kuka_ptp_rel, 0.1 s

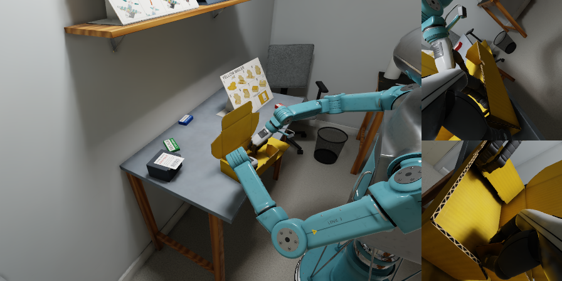R joints 68 30 -72 93 48 -55 -4, 581 -84 23, 27 -17 -95, 50 87 -1, 0, tips 14 41 123, 19 53 123, 2 51 124. L joints 51 25 -35 88 72 -82 -57, 527 112 37, 13 -4 -99, 1 100 -4, 48, tips 15 -17 124, 21 -79 125, 4 -81 125. Torso joints 267. Base. Camera 260 734 734, 47 -65 -60, -83 -55 -5

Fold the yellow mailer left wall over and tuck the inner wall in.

L: PTP_REL {A1 0.05, A2 -0.43, A3 -0.17, A4 -0.19, A5 -0.23, A6 0.24, A7 0.17}
L: GRIP(33.1)
L: SET_thumb({thumb_x 0.0, thumb_y -1.9, thumb_z -0.4})
